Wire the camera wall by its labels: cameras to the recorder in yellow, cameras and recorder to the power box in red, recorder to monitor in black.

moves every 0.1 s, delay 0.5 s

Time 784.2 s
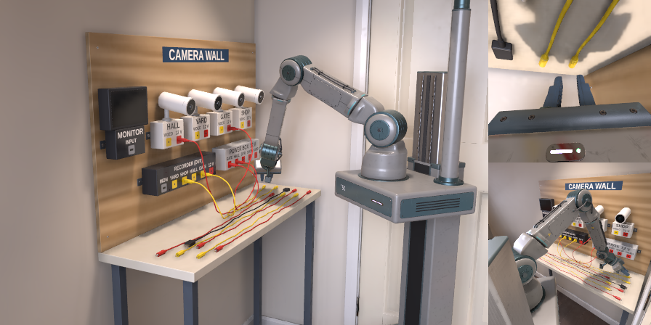C512 R526630798496567574400500495023e549513719

R495509504500499500500
R491517507
R493520506499499500500
R497516502
R500509500
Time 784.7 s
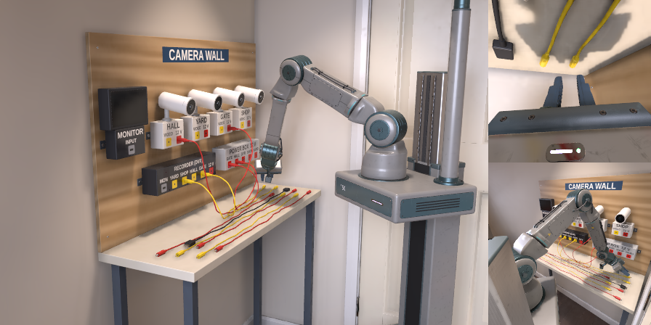C512 R526630798497567574400500495023e549513719

hold
hold
R500500500500500500477
hold
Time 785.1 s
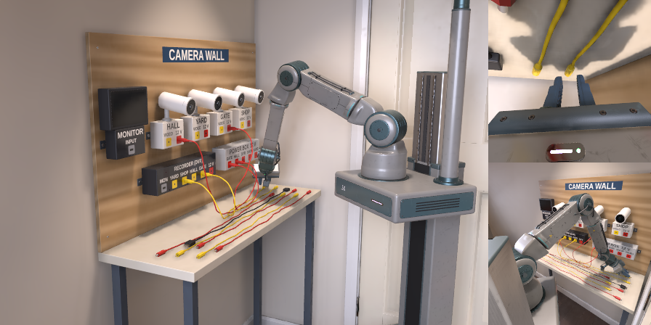C512 R524636801496567574400500494023e547520722

hold
hold
hold
hold
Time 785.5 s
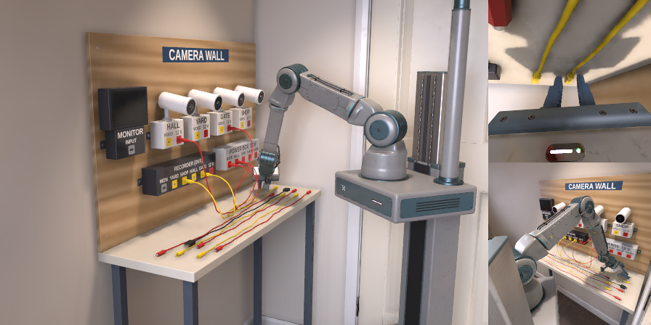C512 R524638800495567574400500494023e547520722

hold
hold
hold
R499500500
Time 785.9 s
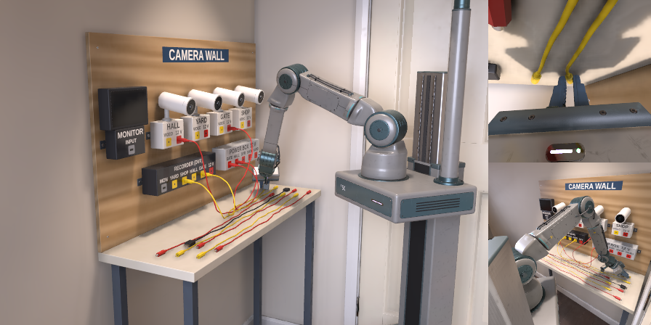C512 R524638801495567574400500494011e547520722

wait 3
R510486493e509483499
R521471485e517467495
R530464478e521459491
R532465474e523459488
R531462474501499499500
R530458476501498498500
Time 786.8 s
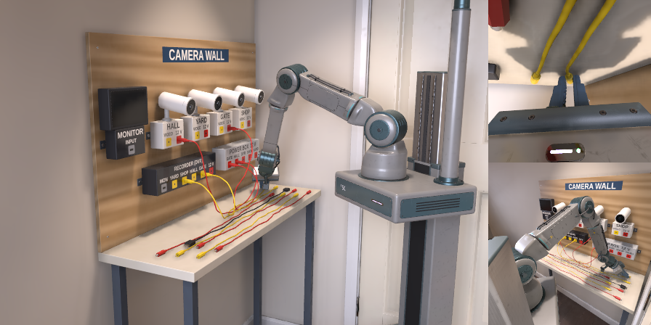C512 R524638800496567574400500494011e548518722

R528455477503495496500
R526455477505491493500
R522455474506488491500
R517456471506487490500
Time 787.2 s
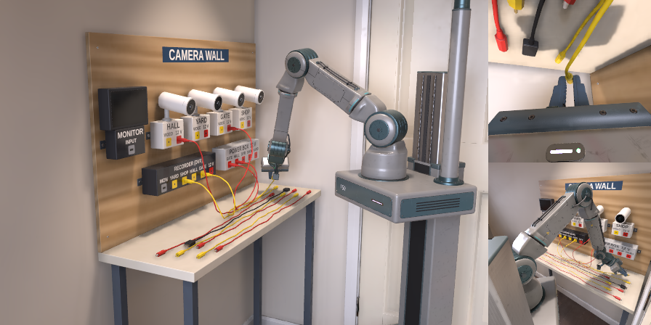C512 R536622791495567574400500493011e558500717

R508459465506487489500
R499463460506487488500
R490470456505488486500e526480464
R483475454505488485500
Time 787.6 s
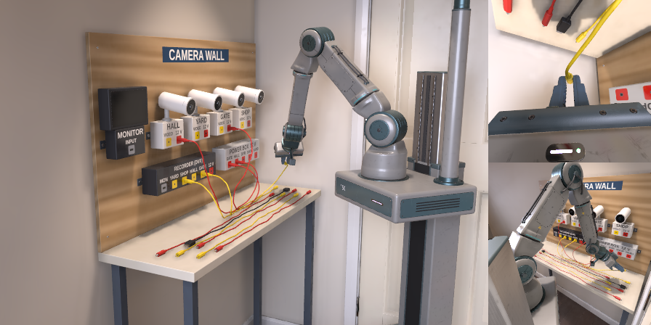C512 R548603780492563577402508483011e570483704

R478479455505488485500
R476481456505487486500
R473482459506486489500
R470483464506485491500
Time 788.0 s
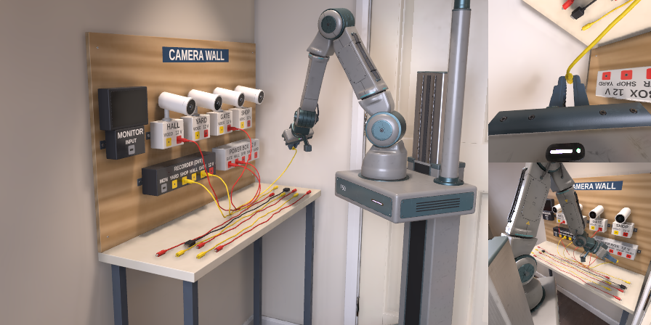C512 R550586764486558580410526466011e583471688

R466485470507483493500
R462487476507483495500
R454489483507483494500
R447492489507484492500
